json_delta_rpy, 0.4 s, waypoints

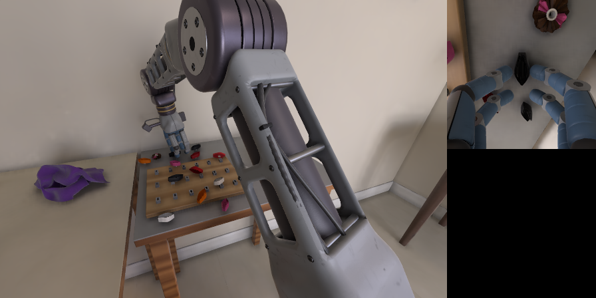R 943 120 24, 4 -15 -99, 97 24 1, 21, tips 19 -19 146, 18 19 147, -18 18 147, -18 -19 146. Base. Head -19 28. Camera 327 160 344, 83 -29 -47, -33 -94 0

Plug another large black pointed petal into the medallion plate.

{"arm": {"position": {"x": -2.0, "y": -2.5, "z": 16.0}, "rotation": {"roll": 0.0, "pitch": 0.0, "yaw": -1.2}, "grip": 0.09, "thumb": {"thumb_x": 0.0, "thumb_y": 3.2, "thumb_z": 0.1}, "index": {"index_x": 0.0, "index_y": -4.5, "index_z": -0.3}, "middle": {"middle_x": 0.0, "middle_y": -7.4, "middle_z": 0.0}, "ring": {"ring_x": 0.0, "ring_y": 7.7, "ring_z": 0.0}}}
